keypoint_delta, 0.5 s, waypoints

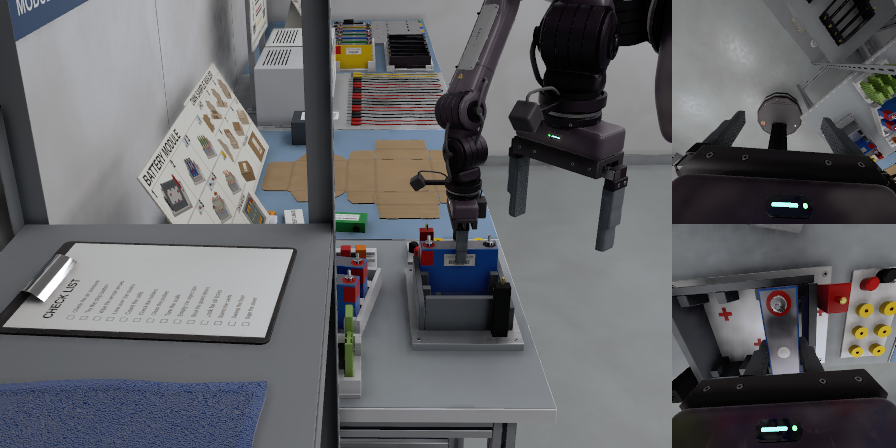R 230 730 1423, 0 100 0, 3 0 100, 40. L 247 392 835, 0 100 0, -62 0 78, 110. Base. Camera 829, -1 42 91, 100 2 0

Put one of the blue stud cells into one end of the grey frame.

R501502499501501510500501490 L501500499500499501500500501 B500500500
